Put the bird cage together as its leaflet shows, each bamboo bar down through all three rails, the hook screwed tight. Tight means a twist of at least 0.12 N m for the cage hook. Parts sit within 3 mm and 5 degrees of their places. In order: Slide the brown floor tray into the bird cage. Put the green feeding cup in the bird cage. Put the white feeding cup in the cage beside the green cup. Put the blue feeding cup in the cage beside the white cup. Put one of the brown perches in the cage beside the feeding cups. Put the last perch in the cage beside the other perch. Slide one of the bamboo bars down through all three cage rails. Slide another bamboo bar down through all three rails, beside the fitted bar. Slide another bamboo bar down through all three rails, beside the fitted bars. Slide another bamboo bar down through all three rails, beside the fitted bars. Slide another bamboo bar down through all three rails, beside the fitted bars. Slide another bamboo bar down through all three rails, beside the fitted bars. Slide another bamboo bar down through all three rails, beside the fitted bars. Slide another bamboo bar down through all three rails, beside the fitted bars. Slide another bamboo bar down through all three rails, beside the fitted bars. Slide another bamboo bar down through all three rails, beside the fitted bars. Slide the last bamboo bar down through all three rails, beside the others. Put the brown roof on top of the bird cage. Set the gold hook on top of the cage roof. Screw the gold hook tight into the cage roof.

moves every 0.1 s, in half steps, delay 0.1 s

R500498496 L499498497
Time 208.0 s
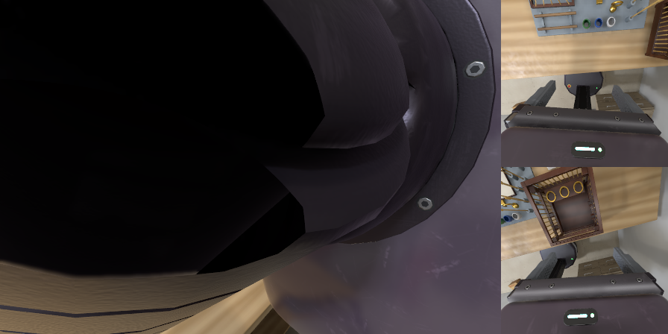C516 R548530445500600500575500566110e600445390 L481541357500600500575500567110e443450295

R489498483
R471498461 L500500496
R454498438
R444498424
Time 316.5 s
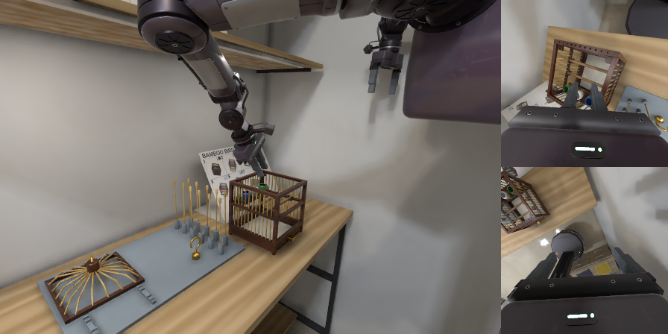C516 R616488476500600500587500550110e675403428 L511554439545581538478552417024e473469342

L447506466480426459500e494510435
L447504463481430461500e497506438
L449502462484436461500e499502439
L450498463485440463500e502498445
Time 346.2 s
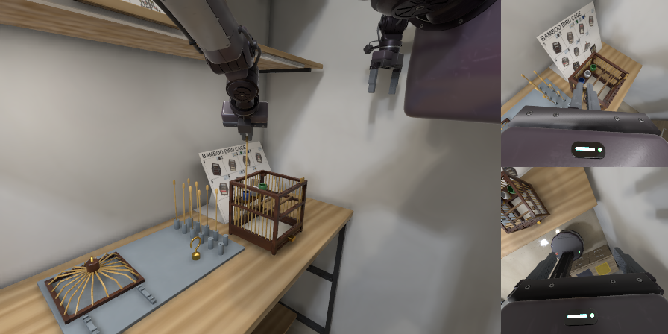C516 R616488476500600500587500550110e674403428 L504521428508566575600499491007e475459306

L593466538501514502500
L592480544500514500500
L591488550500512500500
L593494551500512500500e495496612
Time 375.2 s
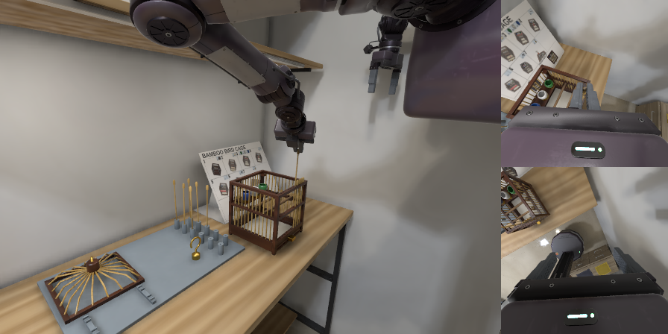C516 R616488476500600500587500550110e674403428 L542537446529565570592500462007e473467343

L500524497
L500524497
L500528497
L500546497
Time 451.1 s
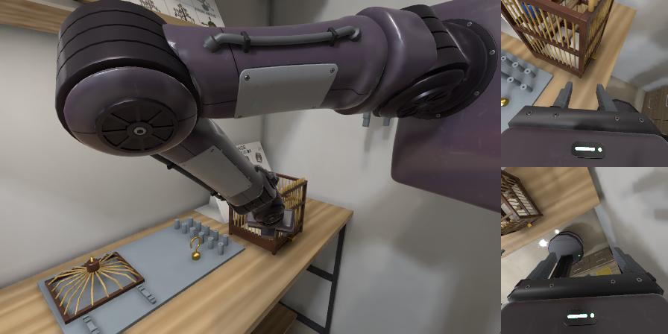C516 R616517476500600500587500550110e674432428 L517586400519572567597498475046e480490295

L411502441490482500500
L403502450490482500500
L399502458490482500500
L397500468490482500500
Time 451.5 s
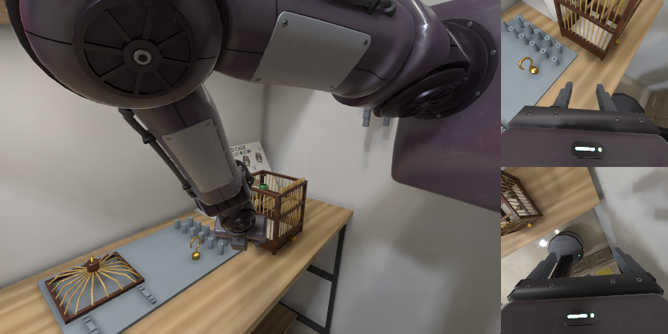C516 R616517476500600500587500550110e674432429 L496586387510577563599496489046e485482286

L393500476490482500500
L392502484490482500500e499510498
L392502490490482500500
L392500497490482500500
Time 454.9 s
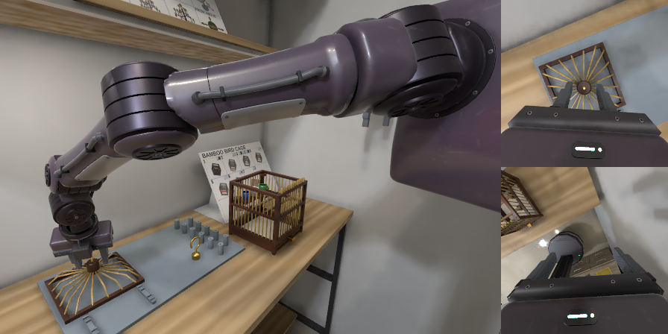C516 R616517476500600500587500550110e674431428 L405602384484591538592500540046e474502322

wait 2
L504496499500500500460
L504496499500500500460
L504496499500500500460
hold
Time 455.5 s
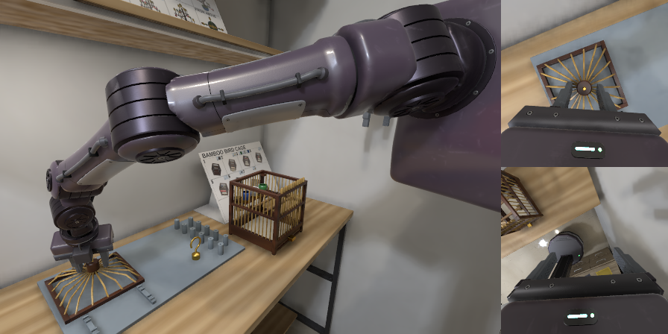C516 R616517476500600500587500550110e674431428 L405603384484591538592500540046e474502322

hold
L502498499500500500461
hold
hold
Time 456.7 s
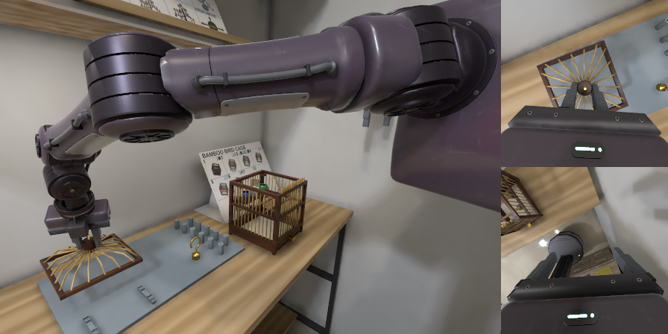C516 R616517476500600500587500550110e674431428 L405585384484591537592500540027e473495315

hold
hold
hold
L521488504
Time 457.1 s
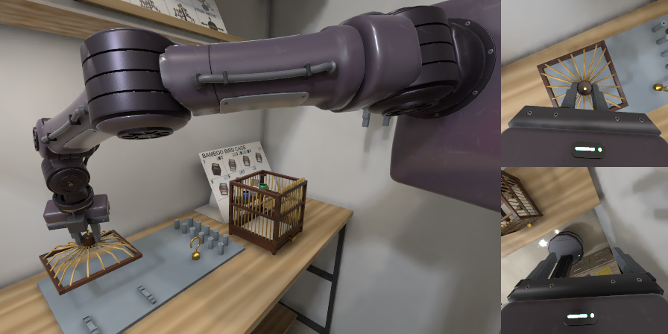C516 R616517476500600500587500550110e674431428 L405584384484591537592500540027e473494315

L541476513
L562466522
L578458530
L588454532
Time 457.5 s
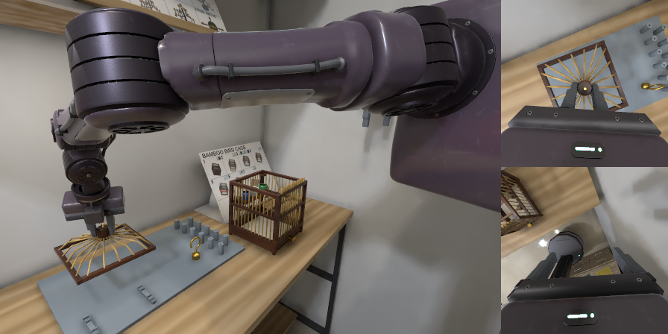C516 R616517476500600500587500550110e674431428 L417578389484591537592500540027e475491308

L590452532500498500500
L590452532
L592452534
L590452535
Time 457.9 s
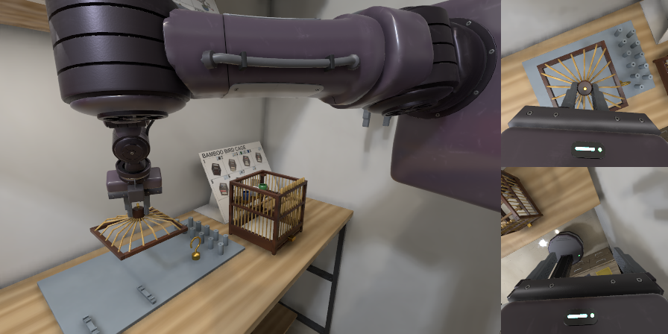C516 R616517476500600500587500550110e674431428 L437568396483591537591500541027e476488303

L590454535
L591454537
L591456537e489496527
L591460542502498499500e487498538
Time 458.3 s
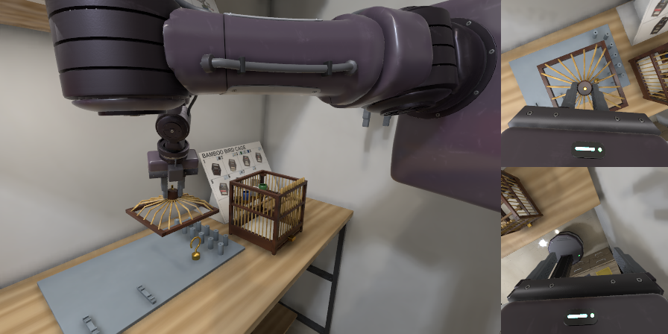C516 R616517476500600500587500550110e674431428 L457558404483591537591500541027e475488305

L589464547e485498551
L589470549
L587472553
L585478557
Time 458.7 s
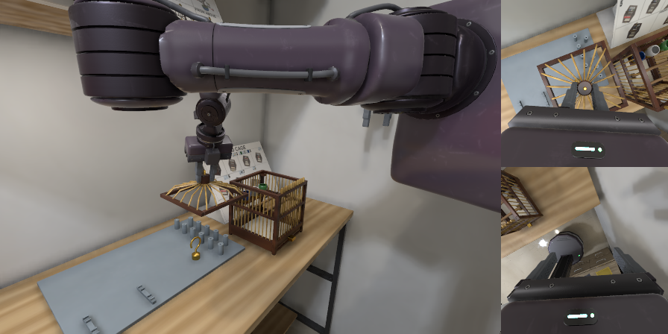C516 R616517476500600500587500550110e674431428 L476551416483591537591500542027e472488318

L586482562500500500500e492486599
L586488565e500468605
L582488567500498500500e510458608
L578494568e519448603
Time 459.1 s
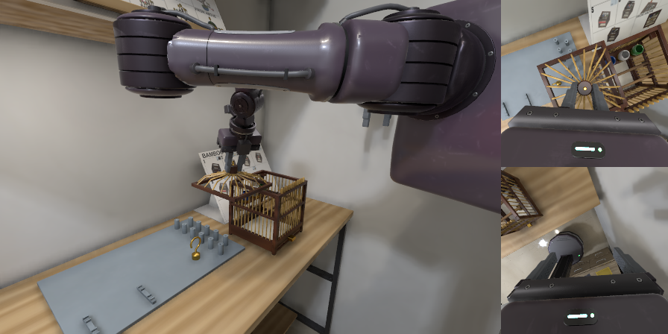C516 R616517477500600500587500550110e674431428 L494548430483591537590500543027e472482340

L576498569e530444601
L575498571e539464602
L574496569e543486599
L570500564502500499500e546498589
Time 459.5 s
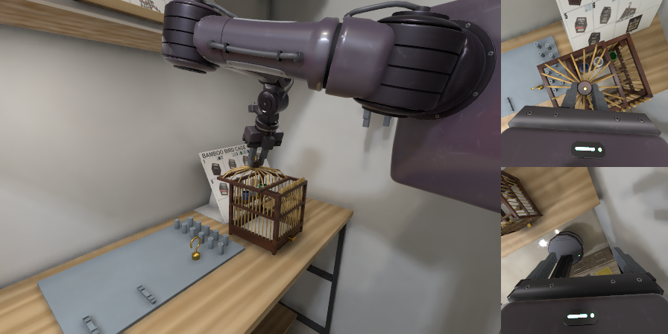C516 R616517477500600500587500550110e674431428 L511548447482591536590500543027e480473363

L560504555e545504574
L542508536e533506550
L523510520e520504528
L509506505e511506517
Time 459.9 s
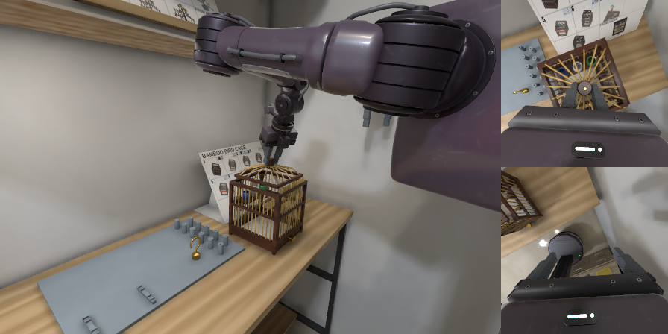C516 R617517477500600500587500550110e675432428 L521550456483591537590500543027e487474374

L502500499
hold
hold
hold
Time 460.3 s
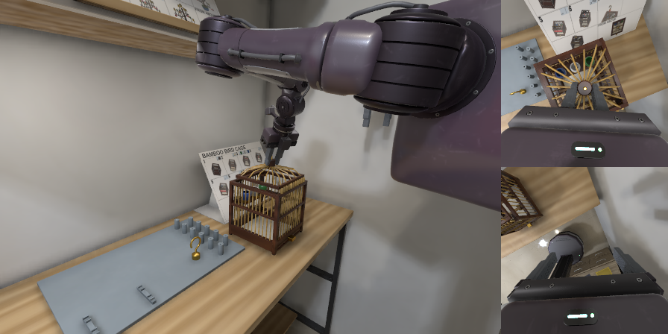C516 R616517476500600500587500550110e675431428 L521551457483591537590499543027e488474375

hold
L499498496
L498498494
L498498494
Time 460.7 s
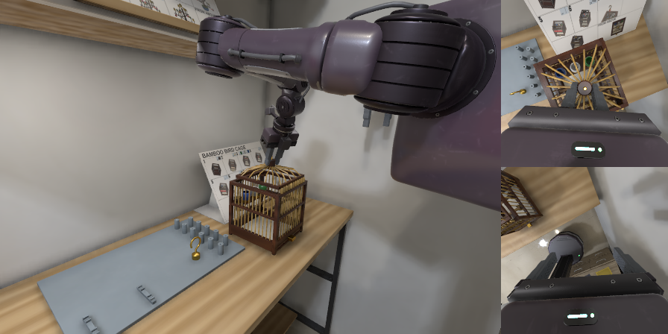C516 R616517477500600500587500550110e675431428 L521551457483591537590500543027e487474374

hold
hold
L500498497500498500500
hold
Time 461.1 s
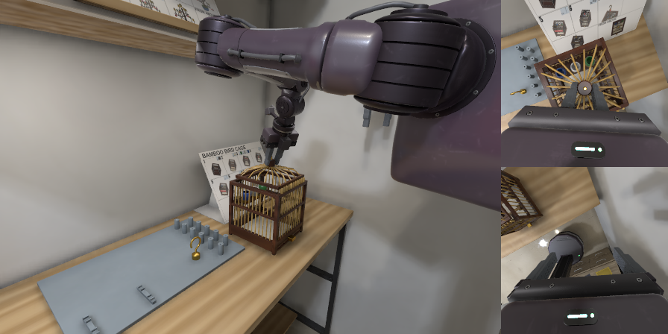C516 R616517477500600500587500550110e675431428 L521551456483591537590500544027e487474374

L500498497500500500500
hold
L499498496
hold
L497500497498500504500
L493502498499500511500
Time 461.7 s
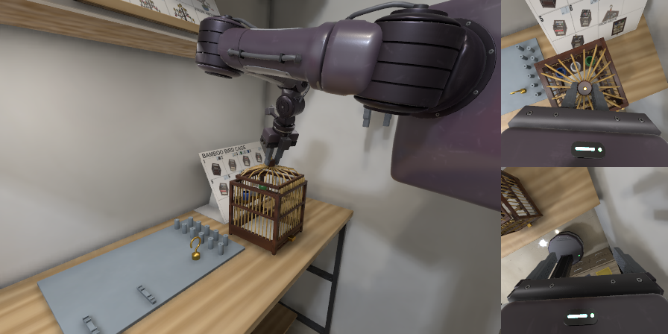C516 R616517477500600500587500550110e675431428 L521551456482591537590500544027e488474375

L493506498499500511500
L497508500499500508500
L503508497
L505504496
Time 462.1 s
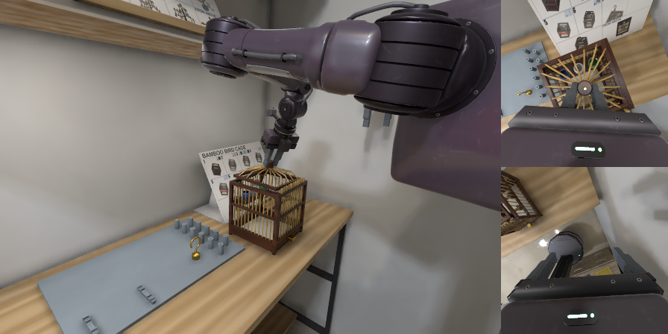C516 R616517477500600500587500550110e675431428 L520552457476590535590507543027e490474378

L507500497
L510500497
L509498498
hold
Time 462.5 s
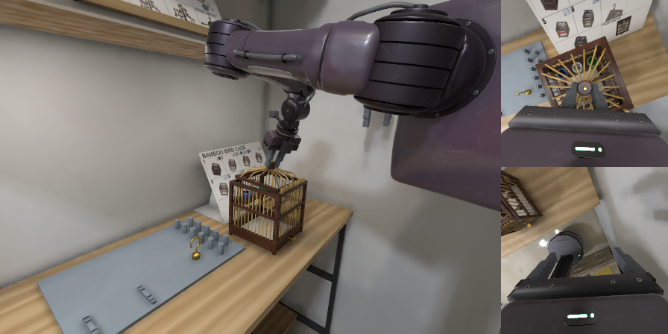C516 R616517477500600500587500550110e675431428 L521553457475590536589508544027e491474379

L503500497500500497500
L503504497501500494500
L502506496502500493500
L502506496502502493500
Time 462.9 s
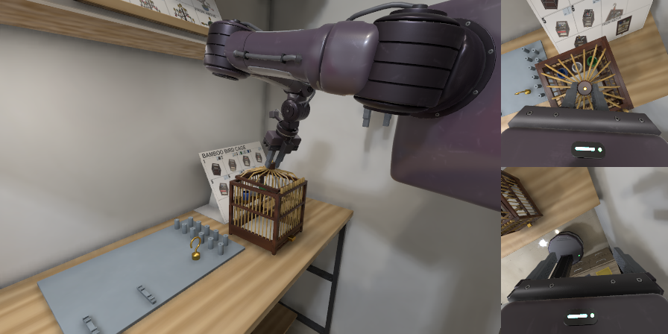C516 R616517476500600500587500550110e675431428 L521554457477591536590506544027e490475378

L502506499499502493500
L502506499499500493500
L500506497
L500506497502500496500
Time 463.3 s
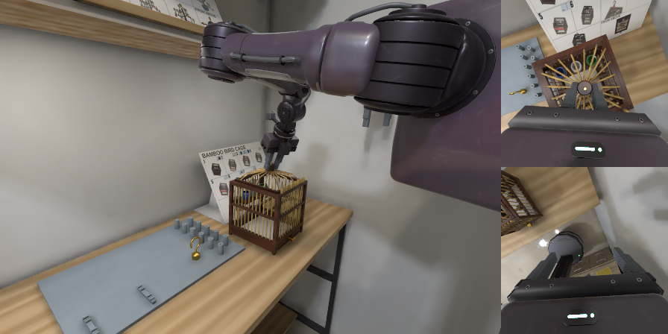C516 R616517476500600500587500550110e675431428 L520555457481591536590502544027e488477376

L500504497
hold
hold
L502500499500502500515
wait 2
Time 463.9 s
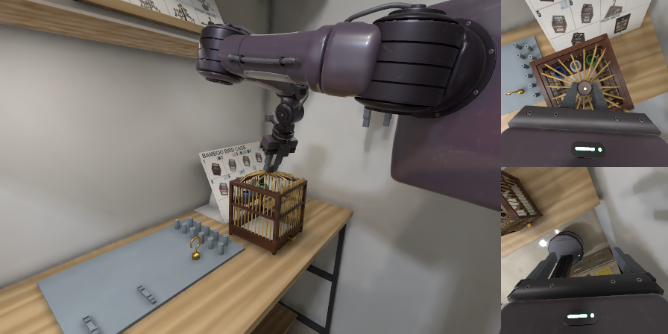C516 R616517476500600500587500550110e675431428 L520556457482591536590500544027e488477375

hold
hold
L499498496
L499490496
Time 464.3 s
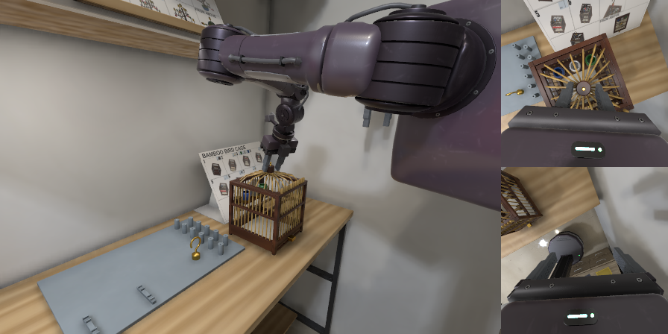C516 R616517477500600500587500550110e675431428 L521556457482591536590500543042e488477375

L499466496
L498442494e503462495
L492432491499504498500e503444487
L483440483494510499500e495454478
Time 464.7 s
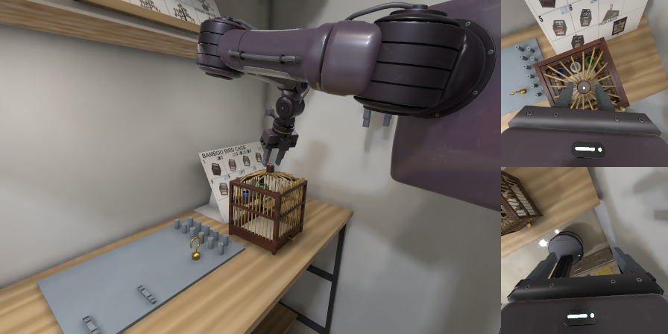C516 R616517477500600500587500550110e675432428 L520548457482591537590500543042e488470373

L462484469491520502500e480484465
L444528456488530502500
L437548451487534500500
L437554451486534501500
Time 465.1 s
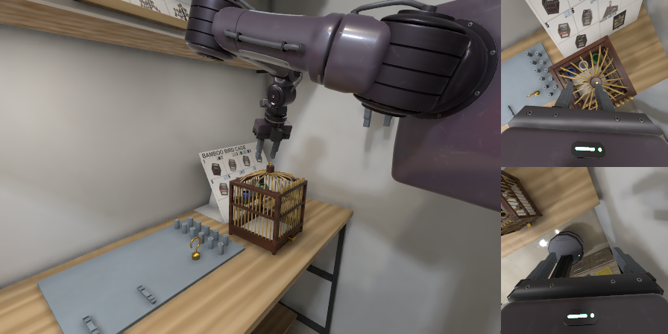C516 R617517477500600500587500550110e674432428 L511547450488594532596503526042e481470363

L440556451486534501500
L441554450488532502500
L441554450488532502500
L440556451486534501500
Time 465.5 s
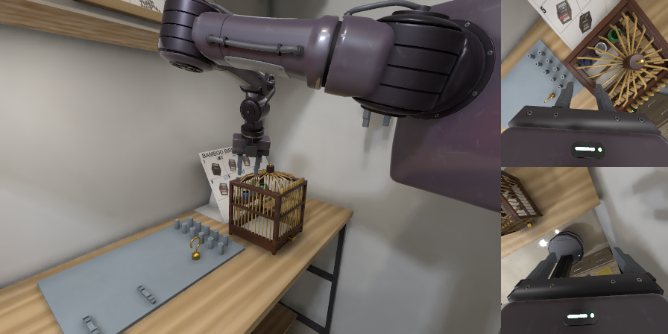C516 R616517477500600500587500550110e675432428 L498559439495597525600506500042e476475353

L437556451486534501500
L437556451487534503500
L439556449487534503500
L440556451487534503500
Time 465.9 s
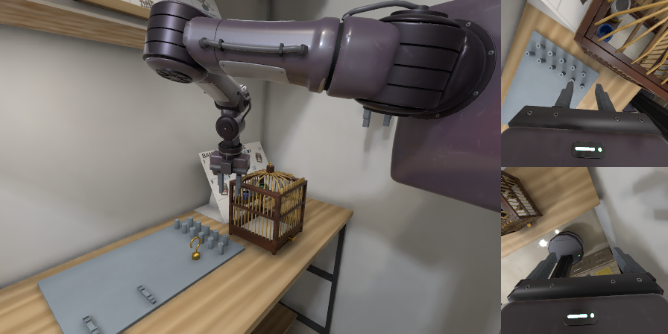C516 R616517476500600500587500550110e674432428 L483572428499599515596505474042e474479348

L440556451487534503500
L440554451487534503500e502510509
L445552454488530502500e504508515
L451546462490526500500
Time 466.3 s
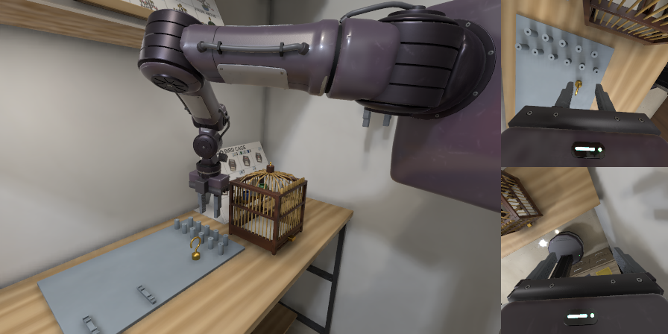C516 R616517476500600500587500550110e675432428 L470585418500600505586502449042e474482348

L467538472493518501500
L483528483496510501500
L495514491498504501500
hold
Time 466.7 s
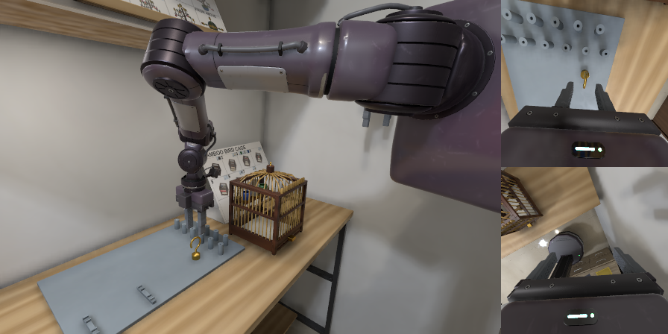C516 R616517476500600500587500550110e674432428 L463593413501600500579499439042e474484350

hold
hold
hold
hold
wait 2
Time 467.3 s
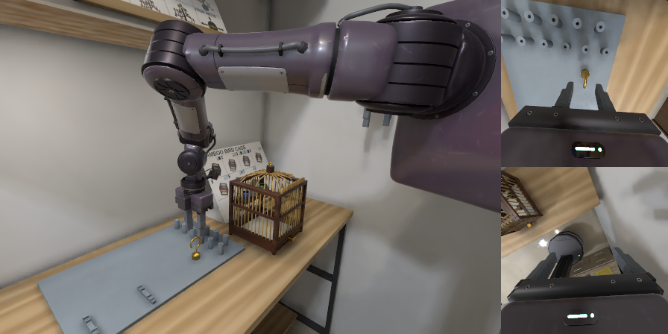C516 R616517476500600500587500550110e674432428 L463593413500600500579500439042e474484350

L503498500
hold
hold
L500502497
L503522497500502500500
